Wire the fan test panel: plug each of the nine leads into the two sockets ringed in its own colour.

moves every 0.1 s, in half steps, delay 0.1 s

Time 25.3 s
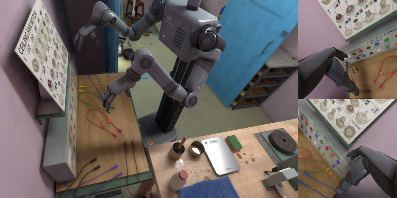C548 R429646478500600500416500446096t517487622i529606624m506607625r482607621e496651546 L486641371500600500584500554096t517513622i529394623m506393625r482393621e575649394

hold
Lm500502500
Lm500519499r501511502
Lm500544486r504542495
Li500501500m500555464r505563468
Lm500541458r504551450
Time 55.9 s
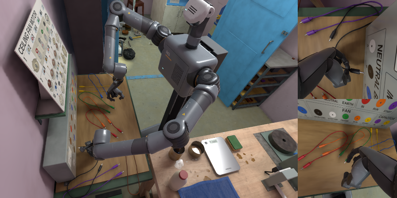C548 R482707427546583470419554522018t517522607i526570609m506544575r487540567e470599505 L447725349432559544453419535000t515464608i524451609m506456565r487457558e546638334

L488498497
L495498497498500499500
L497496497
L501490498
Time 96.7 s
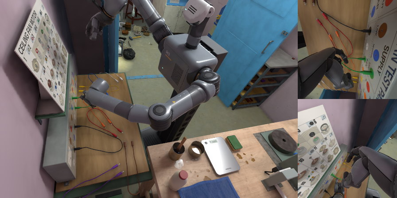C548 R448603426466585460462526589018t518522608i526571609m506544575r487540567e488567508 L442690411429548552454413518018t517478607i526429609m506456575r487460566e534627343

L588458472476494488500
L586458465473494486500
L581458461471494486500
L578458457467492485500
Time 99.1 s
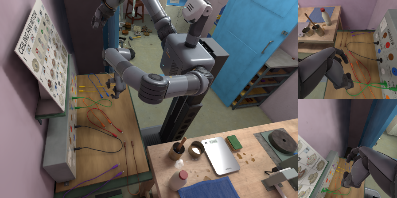C548 R447603460458585469484526595018t518522608i526571609m506544575r487540567e508567532 L470671417446583511445455570019t517478607i526429609m506456575r487460567e511599357

B499500425
B499500428
B499500435
B500500444
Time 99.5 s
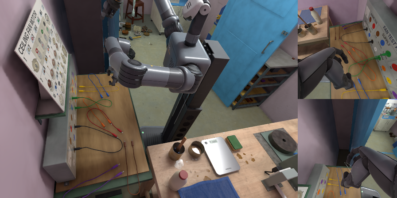C548 R454603489452585479506526596018t518522608i526571609m506544575r487540567e528567546 L466671442449583523462455580019t517478607i526429609m506456575r487460567e494599375

B500500454
B500500467
B499500481
R499500496 L499500496
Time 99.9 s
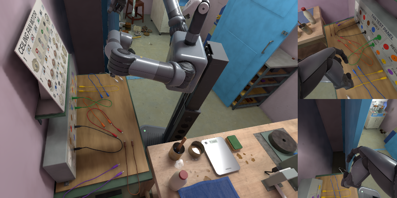C548 R460603506450585486518527595018t518522608i526571609m506544575r487540567e539567551 L466671457453583529472455585019t517478607i526429609m506456575r487460567e486599385

R500500494
L501500496
L501502498500498500500
hold
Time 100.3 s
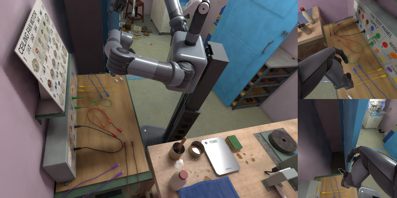C548 R460603505450585486518526595018t518522608i526571609m506544575r487540567e539567551 L467671457453583529472454585019t517478607i526429609m506456575r487460567e487599384

hold
hold
hold
hold
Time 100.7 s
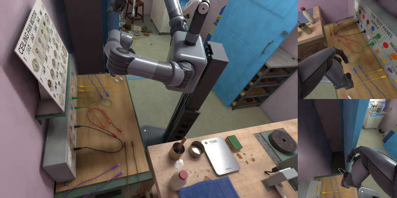C548 R460603505450585486518526595018t518522608i526571609m506544575r487540567e539567551 L467671457452583529472455585019t517478607i526429609m506456575r487460567e487599385

R501502498 L500502500
R500510500e500510500 L500510500e500510500
R499524502e500524500 L500524500e500524500
R499536502e500536500 L500536500e500536500
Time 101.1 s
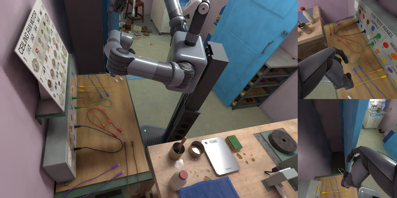C548 R460605505450585486518526595018t518522608i526571609m506544575r487540567e539570551 L467673457452583529472455585019t517478607i526429609m506456575r487460567e487601385

R500548500e499542502 L500548500e499544502
R500548500e499544502 L500548500e499544502
R500546500e500544500 L500546500e500544500
R501544498e500544500 L500544500e500544500
